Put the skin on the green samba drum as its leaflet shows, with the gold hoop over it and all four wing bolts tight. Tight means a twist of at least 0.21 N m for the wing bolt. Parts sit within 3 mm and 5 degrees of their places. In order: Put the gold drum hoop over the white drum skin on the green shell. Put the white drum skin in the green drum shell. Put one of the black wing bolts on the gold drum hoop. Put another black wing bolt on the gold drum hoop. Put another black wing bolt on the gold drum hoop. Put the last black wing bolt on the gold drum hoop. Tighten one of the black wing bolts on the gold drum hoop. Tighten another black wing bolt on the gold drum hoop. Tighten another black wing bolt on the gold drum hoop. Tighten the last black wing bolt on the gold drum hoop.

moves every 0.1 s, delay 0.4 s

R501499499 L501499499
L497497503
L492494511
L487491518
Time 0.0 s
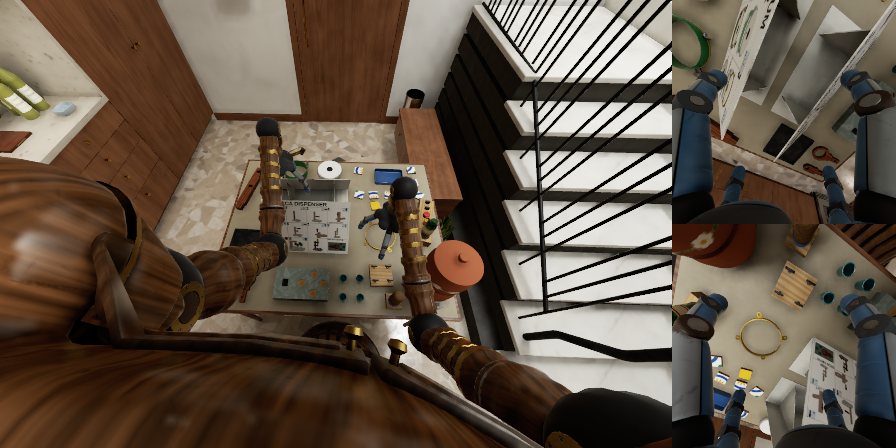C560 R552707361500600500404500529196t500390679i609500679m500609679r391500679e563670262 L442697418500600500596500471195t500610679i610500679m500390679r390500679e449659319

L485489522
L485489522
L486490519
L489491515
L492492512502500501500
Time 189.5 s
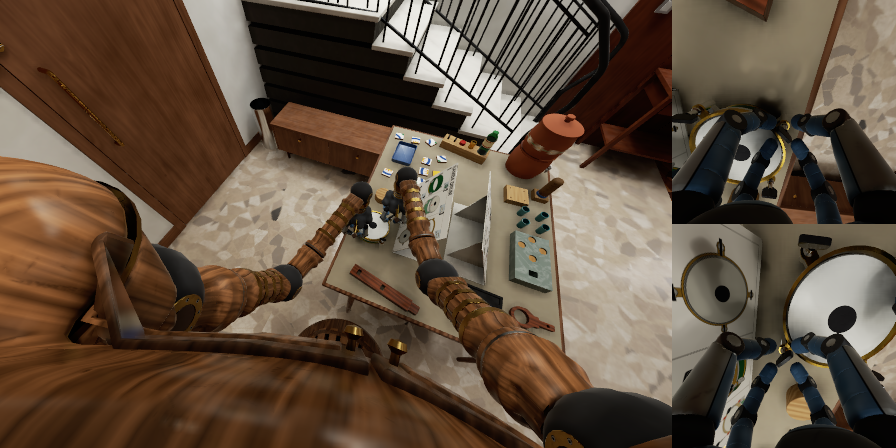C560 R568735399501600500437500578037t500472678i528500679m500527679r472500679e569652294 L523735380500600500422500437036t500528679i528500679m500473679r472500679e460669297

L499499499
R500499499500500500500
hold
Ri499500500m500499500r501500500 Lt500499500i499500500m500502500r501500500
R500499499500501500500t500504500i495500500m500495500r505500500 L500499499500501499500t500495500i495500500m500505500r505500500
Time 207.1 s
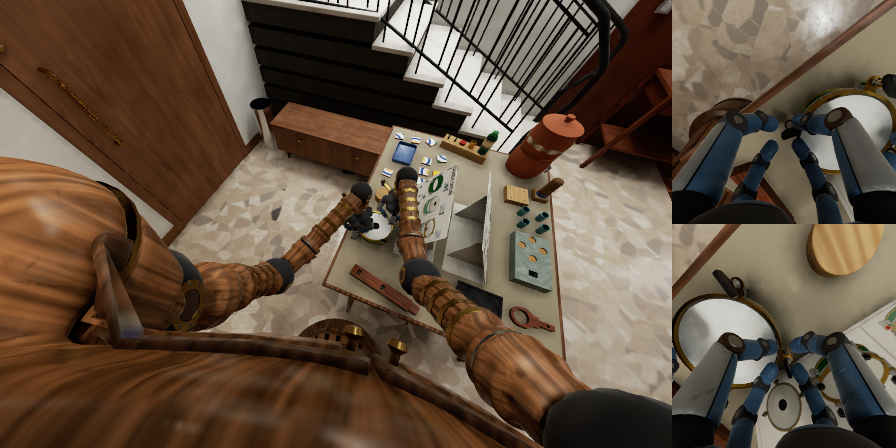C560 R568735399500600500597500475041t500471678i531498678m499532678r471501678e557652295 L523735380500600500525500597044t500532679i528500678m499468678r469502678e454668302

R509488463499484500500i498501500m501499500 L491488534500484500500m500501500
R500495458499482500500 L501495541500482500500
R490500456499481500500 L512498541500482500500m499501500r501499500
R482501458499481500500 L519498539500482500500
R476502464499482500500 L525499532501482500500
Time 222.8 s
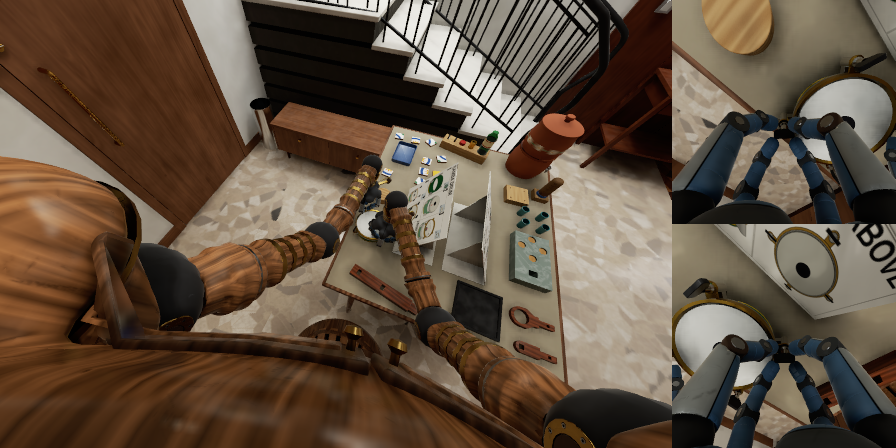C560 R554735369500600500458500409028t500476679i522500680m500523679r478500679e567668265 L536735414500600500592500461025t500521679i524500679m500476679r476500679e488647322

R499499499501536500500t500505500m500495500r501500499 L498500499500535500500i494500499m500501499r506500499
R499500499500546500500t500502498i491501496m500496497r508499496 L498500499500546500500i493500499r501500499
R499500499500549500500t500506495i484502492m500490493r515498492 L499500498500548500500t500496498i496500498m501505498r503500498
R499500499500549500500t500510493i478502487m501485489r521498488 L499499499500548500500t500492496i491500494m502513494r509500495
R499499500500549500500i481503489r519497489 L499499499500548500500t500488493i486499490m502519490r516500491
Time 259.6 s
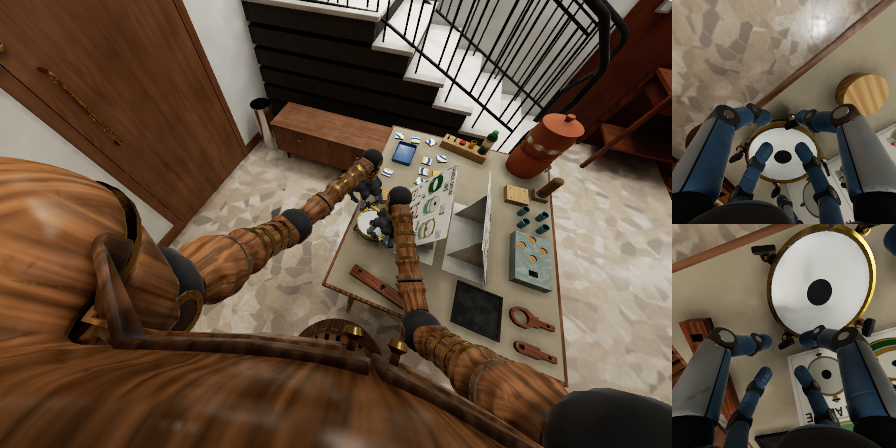C560 R554724366500600501600500510054t500463678i541501679m500536679r461500679e557669262 L534724414500600501528499596055t500537679i538500679m500462679r462500679e467647333

R504495476 L479494508
R502496483 L485495505
L493497502
R500499497
hold
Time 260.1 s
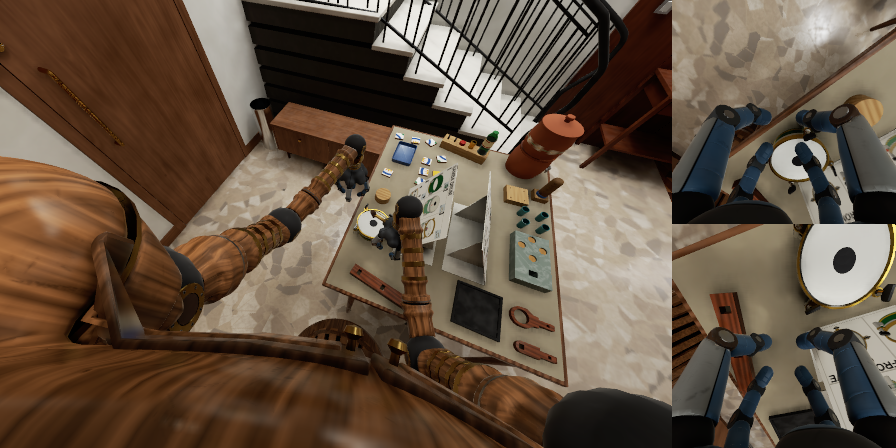C560 R557715348500600501600500510055t500463678i537500679m500537679r463500679e559673247 L517716422500600501528499596055t500537679i538500679m500462679r462500679e459647334

hold
hold
hold
L501499499
hold
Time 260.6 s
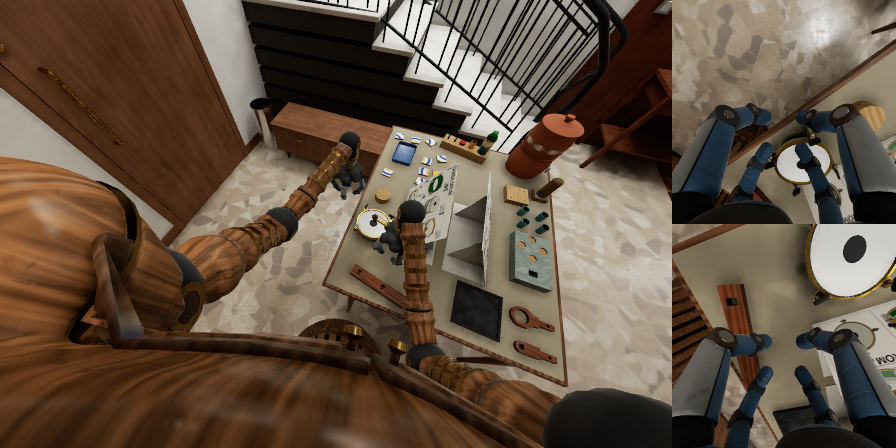C560 R557714344500600500600500510055t500463678i537500679m500537679r463500679e559674244 L513715424500600501528499596055t500537679i538500679m500462679r462500679e457647335

hold
L500498498
hold
hold
hold
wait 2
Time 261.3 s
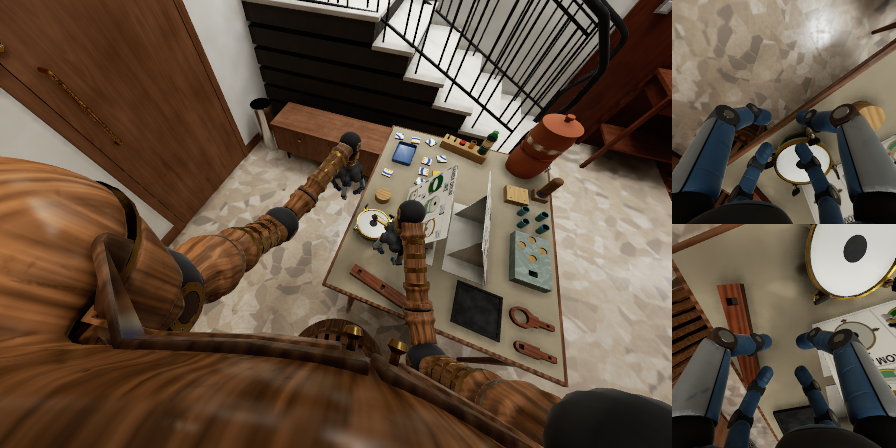C560 R557714344500600500600500510055t500463678i537500679m500537679r463500679e559674244 L514715424500600501528499596055t500537679i538500679m500462679r462500679e457647335

L500499499
hold
hold
hold
hold
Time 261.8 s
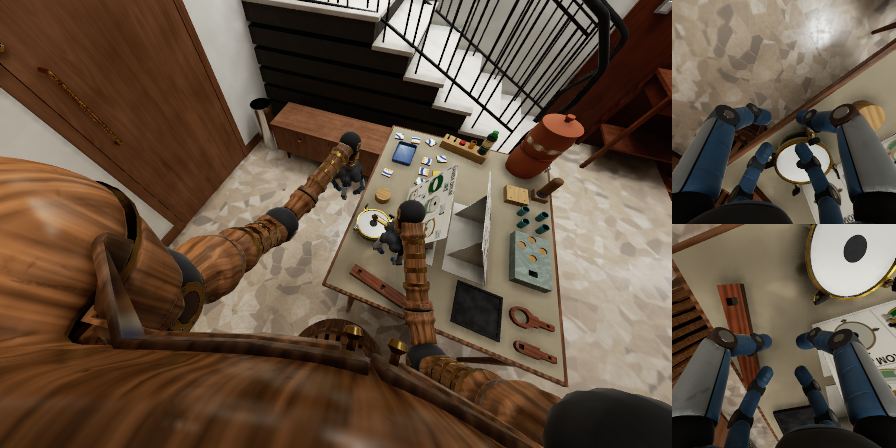C560 R557714344500600500600500510055t500463678i537500679m500537679r463500679e559674244 L514715424500600501528499596055t500537679i538500679m500462679r462500679e457647335

hold
hold
hold
hold
hold
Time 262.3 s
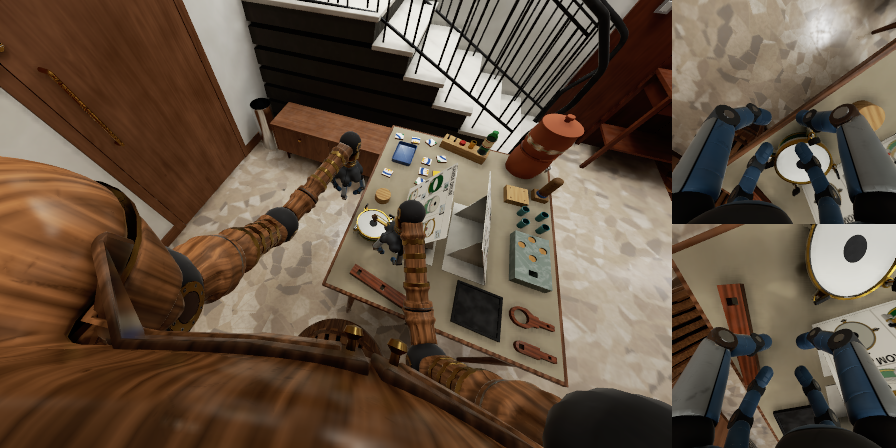C560 R557714344500600500600500510055t500463678i537500679m500537679r463500679e559674244 L514715424500600501528499596055t500537679i538500679m500462679r462500679e457647335

done
